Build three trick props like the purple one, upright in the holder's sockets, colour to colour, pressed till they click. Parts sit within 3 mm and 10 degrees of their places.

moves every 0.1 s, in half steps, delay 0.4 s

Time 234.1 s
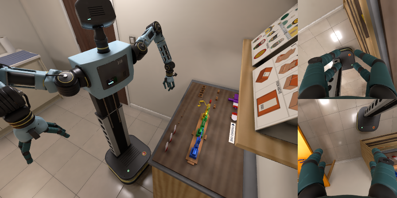C542 R400613316500600500566500576112t519434631i519566631m481566631r481434631e340563363 L543692501503600492564492424031t519523631i519476631m481477631r481523631e508574528

L571504475467424489500e511528498
L567502476468422491500e516522494
L564502476469424492500e520512490
L552502481475436493500
L542500484481450493500
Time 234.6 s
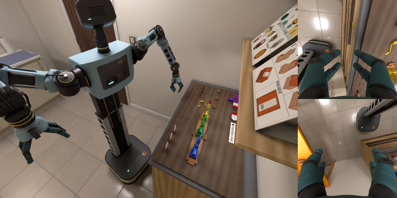C542 R400613316500600500566500575112t519434631i519566631m481566631r481434631e340563363 L561694495518595476592475471031t519523631i519477631m481477631r481523631e511580527

L532500488485462492500
Re500502500 L529500488486466493500e541486471
Re499504498 L534500484482460495500e550486464
L544502477476446494500
L556504472472432493500
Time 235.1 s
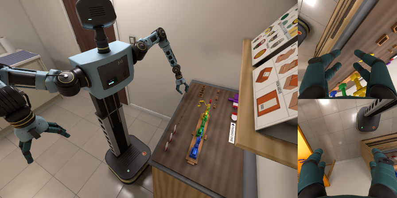C542 R400613316500600500566500575112t519434631i519566631m481566631r481434631e340563363 L573694491535589471593470521031t519523631i519477631m481477631r481523631e517581524

L563506471471426491500
L567506473469422490500
L568506472469422490500
L571506469468422491500
L577506467468424491500
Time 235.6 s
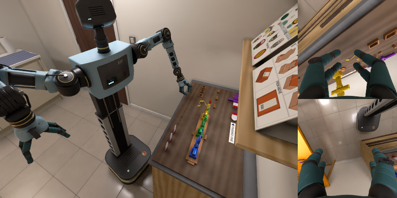C542 R400613316500600500566500576112t519434631i519566631m481566631r481434631e340564362 L583694486550582473577472557031t519523631i519477631m481477631r481523631e525582518

L583508461471426491500
L589508459472430493500
L580512461476442494500
L563512469482458495500
L541510477490476495500
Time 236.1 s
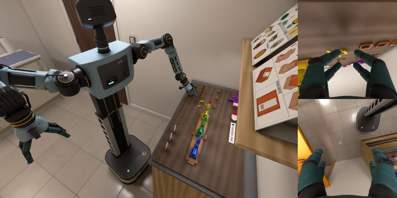C542 R400613316500600500566500576112t519434631i519566631m481566631r481434631e340564362 L599696481566574488532487594031t519523631i519477631m481477631r481523631e528595515

L521506487495488497500
hold
hold
hold
hold
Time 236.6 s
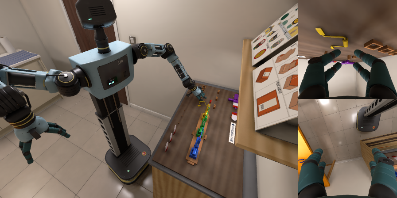C542 R400613315500600500566500576112t519434631i519566631m481566631r481434631e340564362 L613699475570571502498500600030t519523631i519477631m481477631r481523631e530608508

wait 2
L500506500
L503514500502500499500
L503526500
L500530500
L498530501
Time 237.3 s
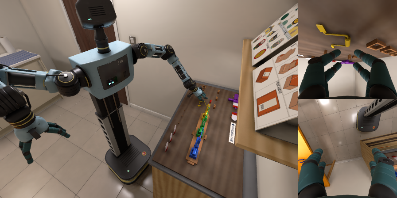C542 R400613316500600500566500576112t519434631i519566631m481566631r481434631e339564362 L614699474571571502497500600030t519523631i519477631m481477631r481523631e530608508

L498524501
L498514501
hold
hold
hold
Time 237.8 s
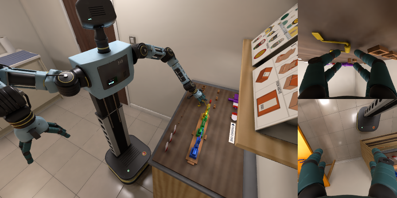C542 R400613316500600500566500576112t519434631i519566631m481566631r481434631e340564362 L614705474571570503497500600030t519523631i519477631m481477631r481523631e530613506

Lt500489500i500511500m500511500r500489500
hold
Lt500489500i500512500m500511500r500489500
Lt500495499i500508498m500508498r500493498
Lt500489495i500518492m500517492r500483492
Li500518491m500516492r500484492
L498492501t500492496i500513494m500509496r500491496
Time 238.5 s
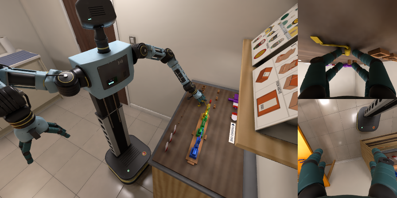C542 R400613315500600500566500576112t519434631i519566631m481566631r481434631e340564362 L614705474571570502497500600014t519514631i519484631m481485631r481515631e530614505

L497480500t500492497i500514494m500507497r500493497
L497456500496496501500
L496430495489488502500
L494406490476476506500
L487396479463462506500t500489496i500517493m500510496r500490496
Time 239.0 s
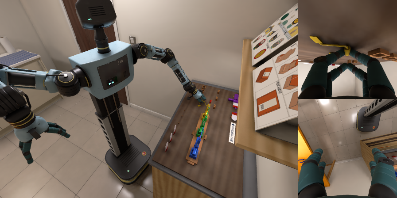C542 R400613316500600500566500576112t519434631i519566631m481566631r481434631e340564362 L614705474571570503497500600008t519512630i519488630m481494628r481506628e530613506

L479398468451454508500t500487495i500520491m500513494r500487494
L476408460447448509500t500485494i500523489m500516492r500484492
L473420454444446509500t500484492i500525486m500518489r500482489
L472430453443444511500t500483491i500527485m500520488r500480488
L470438451443444511500
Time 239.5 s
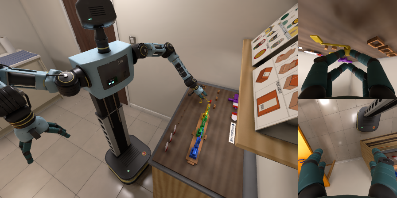C542 R400613316500600500566500576112t519434631i519566631m481566631r481434631e340564362 L613689472569573503482514597008t519511630i519488630m481494628r481506628e530600511

L470442451443444511500t500484492m500519488r500481489
L470446451445444511500
L473448452444446509500
L472452450444446509500
L473456452443446511500
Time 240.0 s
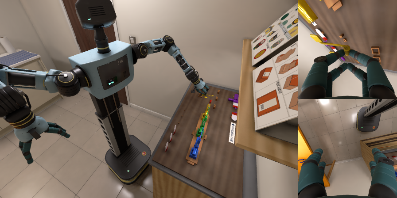C542 R400613316500600500566500576112t519434631i519566631m481566631r481434631e340564362 L607674462563578498446546570006t519510630i519488631m481495628r481505628e530591514

L472456450443446511500
L472458450443446511500
L472460447445446511500
L474462446445444511500
L473464442445444511500
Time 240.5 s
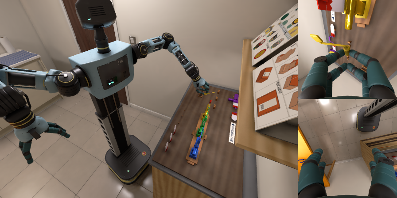C542 R400613316500600500566500576112t519434631i519566631m481566631r481434631e340564362 L601664452560580491423560521006t519510630i519488631m481495628r481505628e529588514

L473468439444444509500
L473468433444446509500
L476470430444446509500
L475474423444446509500
L474476416444446509500
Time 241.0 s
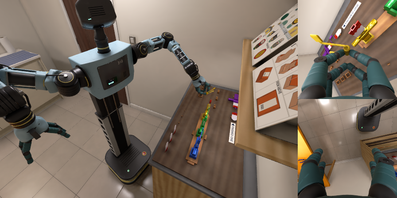C542 R400613316500600500566500576112t519434631i519566631m481566631r481434631e340564362 L596656440559579483421551466006t519510630i519488631m481495628r481505628e530589514

L475482408446448508500e523570456
L476486406450450510500
L480494414458460507500
L484500434471472504500
L490506458483484502500
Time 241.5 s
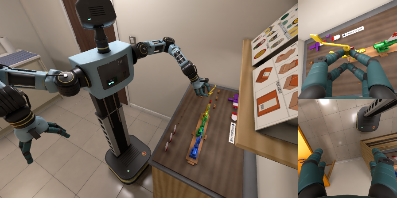C542 R400613316500600500566500576112t519434631i519566631m481566631r481434631e340564362 L591650424562575476441523423006t519510630i519488631m481495628r481505628e533599508

Lt500490496i500520490m500512494r500488494
L496502495t500495498i500513495m500505498r500495498
hold
hold
hold
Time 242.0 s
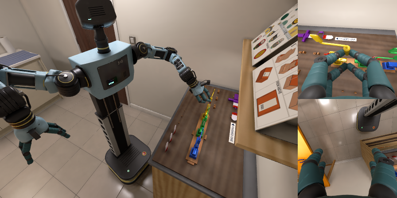C542 R400613315500600500566500576112t519434631i519566631m481566631r481434631e340564362 L588650409565571473461501408006t519510630i519488631m481495628r481505628e536610499

hold
L501498504
L505498509500498500500
L505498512
L506500513
L506500513500498497500
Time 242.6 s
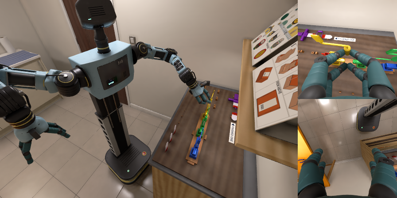C542 R400613315500600500566500576112t519434631i519566631m481566631r481434631e340564362 L587650409565571473461500408008t519512630i519488631m481494629r481506629e536611499

L508500512
L506500510502498499500
L505502512
L505502512500498500500
L505504512500498500500
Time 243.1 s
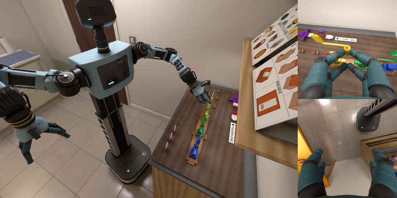C542 R400613315500600500566500576112t519434631i519566631m481566631r481434631e340564362 L589650411566571474463501407008t519512630i519488631m481494629r481506629e536610500

L505506509
L504508507502498499500
L502510506
L498510504
L498510504
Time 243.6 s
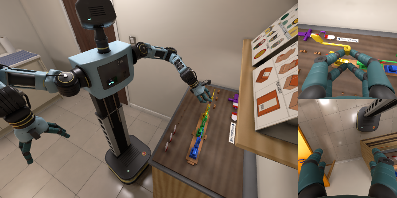C542 R400613315500600500566500576112t519434631i519566631m481566631r481434631e340564362 L591650413566571475464501407008t519512630i519488631m481494629r481506629e535609501

L498510501
L498510501
L498510501
L498510501
L498510501
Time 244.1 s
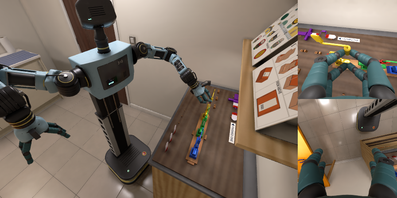C542 R400613315500600500566500576112t519434631i519566631m481566631r481434631e340564362 L591653413567571476464502407008t519512630i519488631m481494629r481506629e535610501

L498508501
hold
L497502503
hold
hold
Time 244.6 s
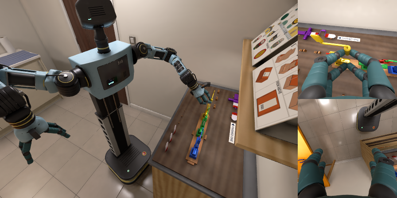C542 R400613315500600500566500576112t519434631i519566631m481566631r481434631e340564362 L591655413567571476464502407008t519512630i519488631m481494629r481506629e535611500

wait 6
Lt500496499i500506498m500503499r500497499
Lt500501500i500501500m500501500r500501500
Lt500502500i500498500m500498500r500502500
Lt500504500i500496500m500496500r500504500
Lt500510500i500489500m500487501r500512501
Lt500513500i500488499m500484501r500515501
Lt500509501i500491500m500485502r500514502
Lt500504500i500495500r500509501
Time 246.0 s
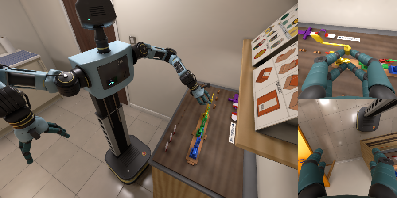C542 R400613315500600500566500576112t519434631i519566631m481566631r481434631e340564362 L591656413567571476464502407011t519514631i519486631m481493629r481508629e535611500

Lt500501500r500505501
Lm500497500
L495496504r500502500
L493492504
L487484506
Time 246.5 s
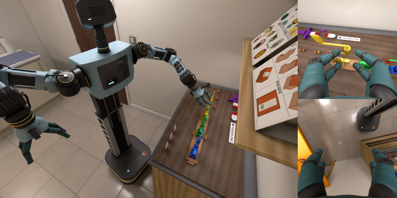C542 R400613315500600500566500576112t519434631i519566631m481566631r481434631e340564362 L591656413567571476464502407035t519526631i519475631m481476631r481524631e535611500

L481478509
L471464512
L459448517
L454442517
L458448516
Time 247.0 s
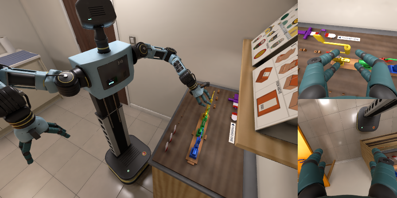C542 R400613315500600500566500576112t519434631i519566631m481566631r481434631e340564362 L589654414567571476464502407035t519526631i519474631m481474631r481526631e535610501

L470462511
hold
hold
hold
hold
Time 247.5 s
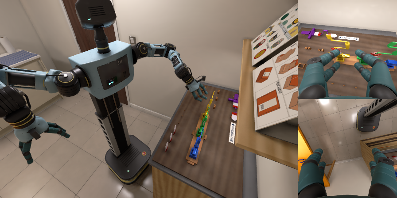C542 R400613315500600500566500576112t519434631i519566631m481566631r481434631e340564362 L582644417567570476464502407035t519526631i519474631m481474631r481526631e534603506

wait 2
L498502501504502502500
L493508498512510505500e508494491
L486518493523522511500e511498485
L475526487537538518500e517498477
Re501494502 L466530479548556524500e522500467
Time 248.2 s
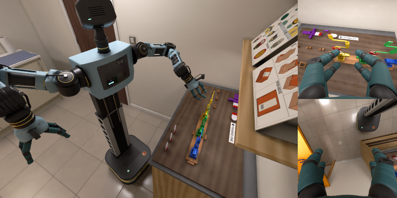C542 R400613315500600500566500576112t519434631i519566631m481566631r481434631e340564362 L581643417567571476464502407035t519526631i519474631m481474631r481526631e534603506

L456528475556574528500e527496458
L447522470560590529500e531486451
L438512469560604532500e533480447
L434498470556614533500e533468444
L436484476550618536500e532458443
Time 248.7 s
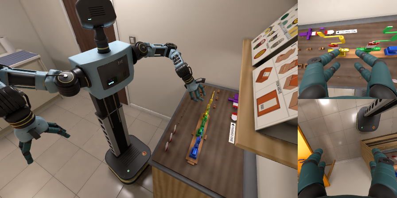C542 R400613315500600500566500575112t519434631i519566631m481566631r481434631e340563362 L577648415553582480443517420035t519526631i519474631m481474631r481526631e537602501

L442472482542614532500e527454446
L451464490534604529500e523452450
L461464495525588526500e517456461
L470468500519568521500e512462471
L482476500510546515500e507472481
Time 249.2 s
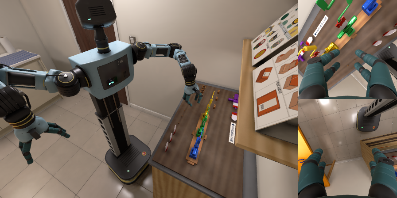C542 R400613315500600500566500575112t519434631i519566631m481566631r481434631e340563362 L564649409520597489402519492035t519526631i519474631m481474631r481526631e544596489

L490486504505524509500
hold
hold
hold
hold
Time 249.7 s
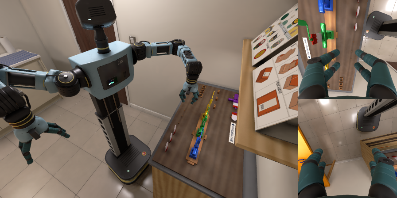C542 R400613315500600500566500575112t519434631i519566631m481566631r481434631e340563363 L556643407501600499411501546035t519526631i519474631m481474631r481526631e546589484

B506502500
B517504500
B528506500
B529506500
B520505500
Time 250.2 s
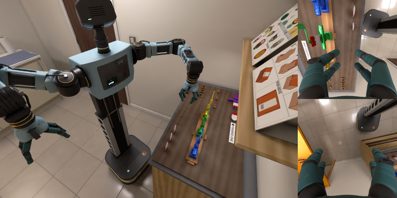C542 R400613315500600500566500576112t519434631i519566631m481566631r481434631e340563362 L556643408500600500412500547035t519526631i519474631m481474631r481526631e547588484

hold
hold
hold
hold
hold
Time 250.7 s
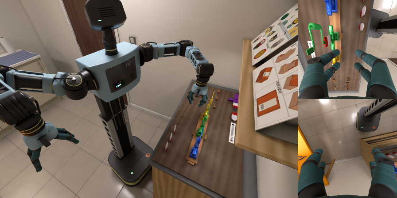C542 R413614308499600501565500576112t519434631i519566631m481566631r481434631e350563357 L569644401499600501412499547035t519526631i519474631m481474631r481526631e557589478

hold
hold
hold
hold
hold
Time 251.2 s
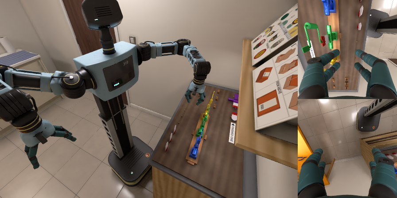C542 R409613310500600500566500575112t519434631i519566631m481566631r481434631e349563357 L565643403500600500412500547035t519526631i519474631m481474631r481526631e556589479

hold
L502500499
L503500500t500496500i500504500m500505500r500496500
L508494509t500495499i500508498m500508498r500492498
L517484520t500496500i500504500m500504500r500496500
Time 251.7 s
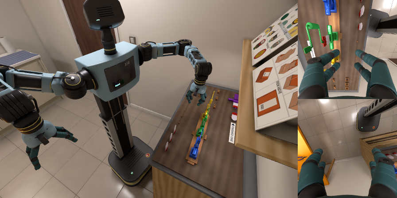C542 R409613311500600500566500575112t519434631i519566631m481566631r481434631e349563358 L566643403500600500412500547035t519526631i519474631m481474631r481526631e556588479

L539470535t500493498i500511497m500510497r500490497
L562458544t500501501i500499501m500499501r500501501
L589450550t500501501
L607450552
L615460558r500502501
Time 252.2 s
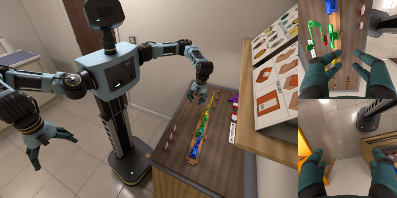C542 R410613310500600500566500575112t519434631i519566631m481566631r481434631e349563358 L569641405500600500412500547024t519521630i519480630m481480630r481520630e556588480

L615474567
L604492573
L592506574
L567516558
L546518540e500498503
